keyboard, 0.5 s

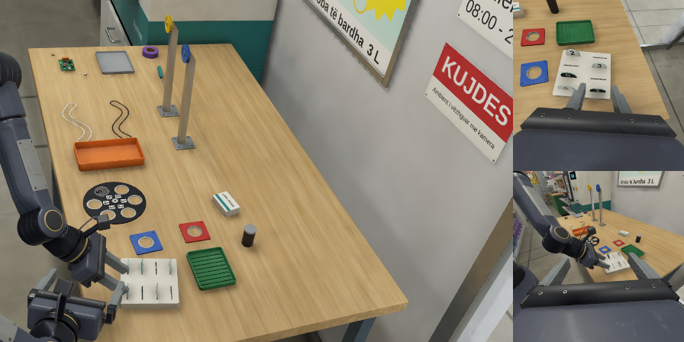R -149 864 719, 11 27 96, 99 -2 -11, 110. L -107 1043 891, 71 70 11, 15 1 -99, 47. Camera 1109, 11 61 78, 98 -18 0

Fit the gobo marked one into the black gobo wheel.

L> d10 f24 w1
